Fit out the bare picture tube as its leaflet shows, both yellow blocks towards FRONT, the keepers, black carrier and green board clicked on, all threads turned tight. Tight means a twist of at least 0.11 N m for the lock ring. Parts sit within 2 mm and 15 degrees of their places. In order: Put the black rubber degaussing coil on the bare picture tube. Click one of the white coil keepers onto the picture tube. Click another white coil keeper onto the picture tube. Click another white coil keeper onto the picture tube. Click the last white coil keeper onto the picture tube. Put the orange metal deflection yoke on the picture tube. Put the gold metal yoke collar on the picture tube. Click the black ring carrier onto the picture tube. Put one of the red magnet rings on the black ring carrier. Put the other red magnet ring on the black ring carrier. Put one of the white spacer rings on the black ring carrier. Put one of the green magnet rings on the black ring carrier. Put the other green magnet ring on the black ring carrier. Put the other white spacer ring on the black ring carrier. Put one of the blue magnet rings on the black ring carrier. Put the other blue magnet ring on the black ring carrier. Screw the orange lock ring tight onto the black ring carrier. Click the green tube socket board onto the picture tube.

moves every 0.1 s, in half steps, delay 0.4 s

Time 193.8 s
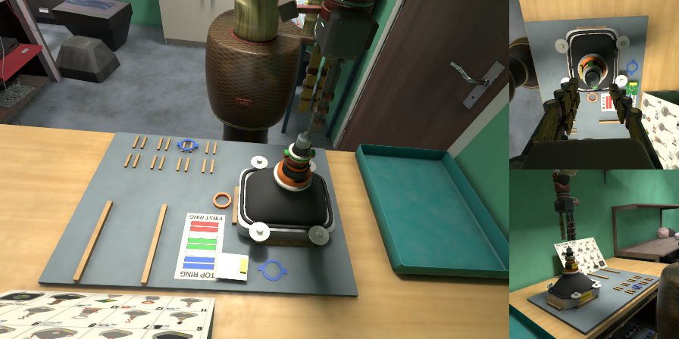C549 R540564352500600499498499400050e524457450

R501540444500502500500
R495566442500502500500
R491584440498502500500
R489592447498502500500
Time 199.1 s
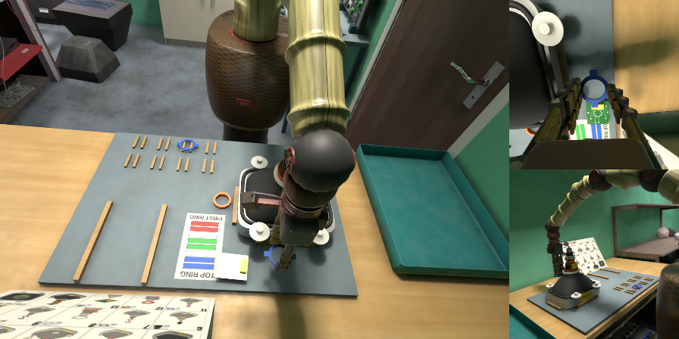C549 R532621312500600500494500400042e523504407

R507390546502494500500
R507396554502494500500
R508398562502494500500
R510406572502494500500
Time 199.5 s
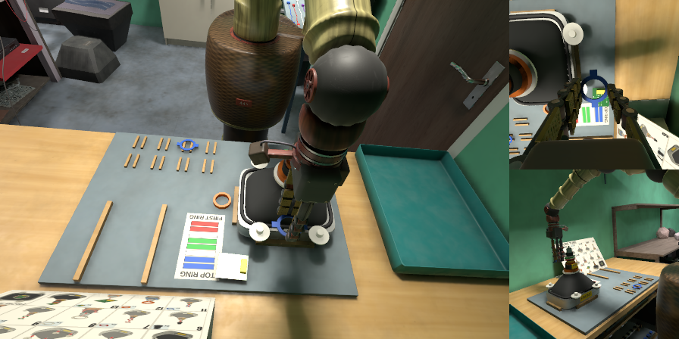C549 R533597318500600499499499400042e523488417

R513416581502494500500
R513436589502494500500
R513456589502494500500
R511486580502494500500
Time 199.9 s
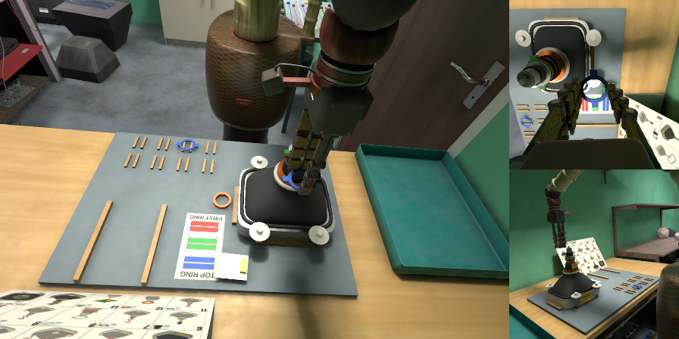C549 R535577330500600499503499400042e524472430

R510510562502494500500
R506538542
R503550524502496498500
R499546512
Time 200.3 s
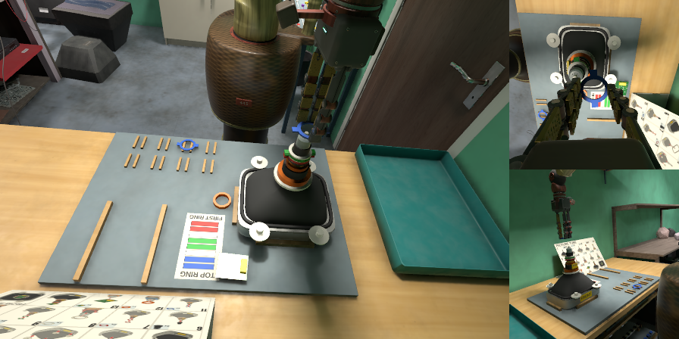C549 R538567348500600499508499400042e524460446

R496530506500498500500
R498512504
hold
R498496504
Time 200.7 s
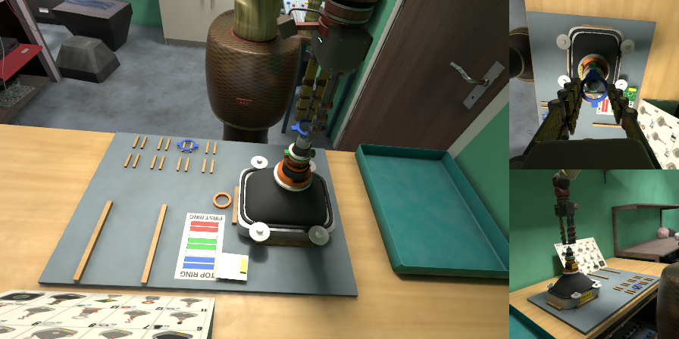C549 R539577353500600500511500401042e524461447

hold
R496500502
R498508502
R498518502
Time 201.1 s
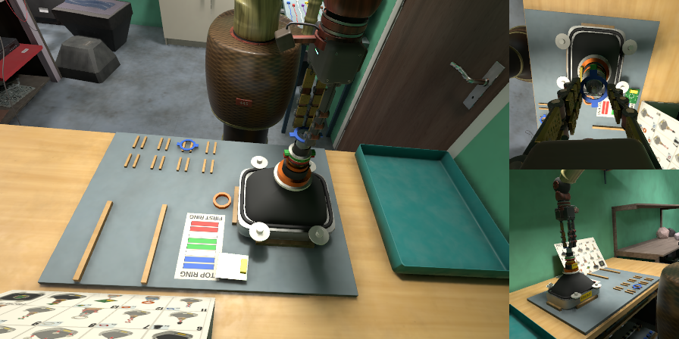C549 R540579354500600500511500401042e524461447

R498522504
R498518502
R498514502
R498510502
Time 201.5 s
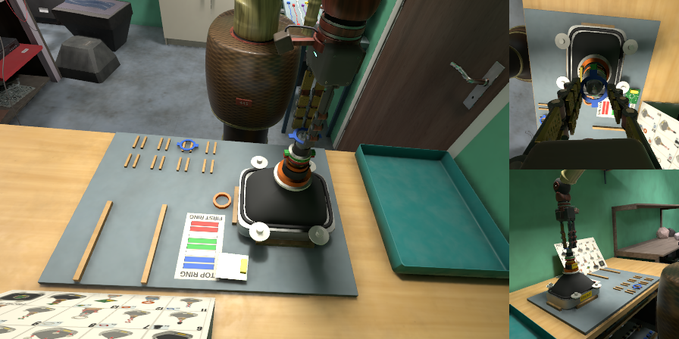C549 R539581354500600500511500401042e525462446

R498506504
hold
R498496502
hold
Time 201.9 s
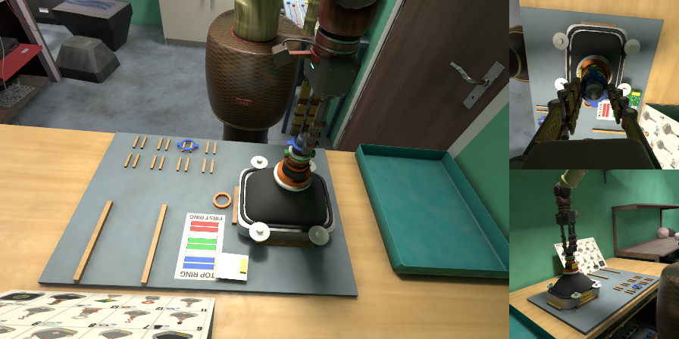C549 R539585354500600500511500401042e525463444

R498498502
R498506502
R498514504
R498516504
R498510502500500500510
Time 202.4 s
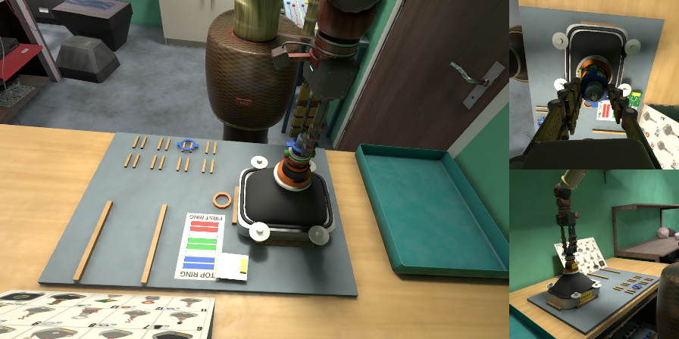C549 R539586354500600500511500401042e525463444

R498504502500500500508
hold
hold
Re503498490
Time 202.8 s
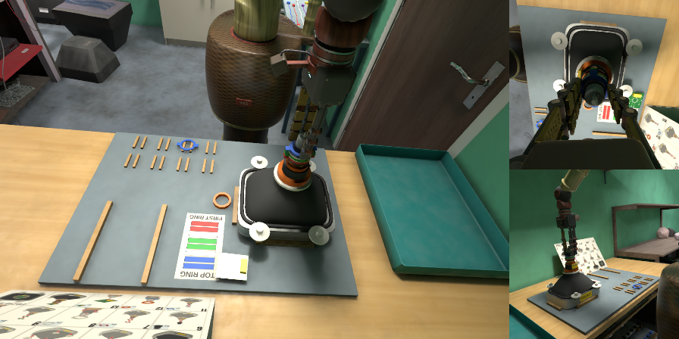C549 R539589354500600500511500401042e525465443

hold
hold
hold
R498482502
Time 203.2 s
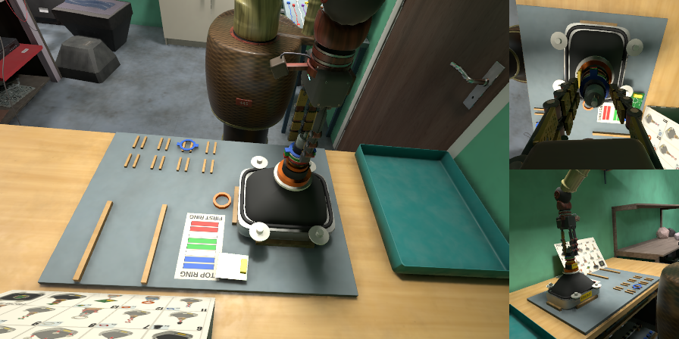C549 R539590354500600500511500401050e525464442

R498466502
R498442502
R496426506
R490408509498502500500
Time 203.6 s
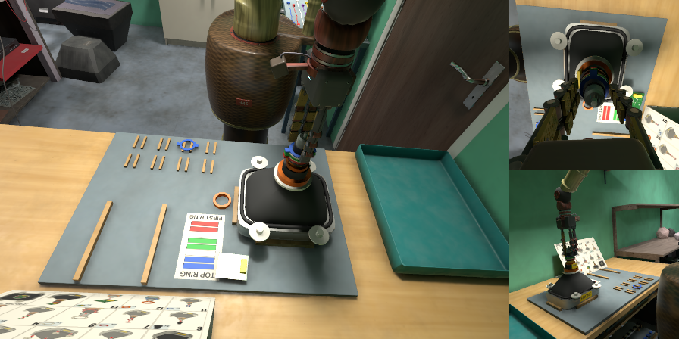C549 R539589354500600500511501401050e525464443

R483404515
R473418522500502500500
R462442530502502500500
R448476541502502500500
